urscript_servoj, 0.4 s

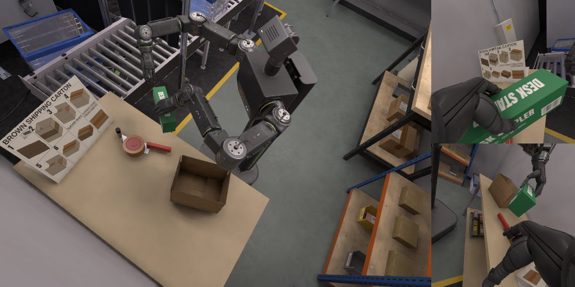R joints 85 55 -82 76 122 -80 -72, 540 -272 1006, 0 1 -100, -1 100 1, 81, tips 13 -11 103, 18 87 105, 4 90 105, -11 90 102, -23 86 86. L joints 102 32 -94 113 64 -70 96, 515 -3 1072, 0 -31 -95, -100 -2 1, 55, tips 13 -10 105, 18 -80 107, 3 -74 106, -11 -74 102, -23 -86 87. Torso joints 722. Base. Camera 620 645 1972, -28 -41 -87, -95 26 18
servoj([1.4920, 0.9637, -1.4396, 1.3348, 2.1242, -1.4019, -1.2547]) # right
rq_move(0) # right
set_thumb([0.013, -0.011, 0.103]) # right
set_index([0.018, 0.087, 0.105]) # right
set_middle([0.004, 0.090, 0.105]) # right
set_ring([-0.011, 0.090, 0.102]) # right
set_little([-0.023, 0.086, 0.086]) # right
servoj([1.7884, 0.5533, -1.6331, 1.9743, 1.1220, -1.2145, 1.6678]) # left
rq_move(82) # left
set_thumb([0.013, -0.010, 0.105]) # left
set_index([0.018, -0.080, 0.107]) # left
set_middle([0.003, -0.074, 0.106]) # left
set_ring([-0.011, -0.074, 0.102]) # left
set_little([-0.023, -0.086, 0.087]) # left
set_torso([0.722])
set_base([0.000, 0.000, 0.0000])

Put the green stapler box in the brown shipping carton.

servoj([1.4919, 0.9670, -1.4394, 1.3397, 2.1238, -1.4010, -1.2535]) # right
rq_move(2) # right
set_index([0.018, 0.089, 0.105]) # right
set_middle([0.004, 0.091, 0.105]) # right
set_ring([-0.011, 0.091, 0.102]) # right
servoj([1.7904, 0.5559, -1.6310, 1.9770, 1.1238, -1.2152, 1.6681]) # left
rq_move(130) # left
set_thumb([0.018, -0.057, 0.086]) # left
set_index([0.017, -0.064, 0.108]) # left
set_middle([0.005, -0.061, 0.104]) # left
set_ring([-0.011, -0.071, 0.102]) # left
set_base([0.018, -0.036, 0.2025])
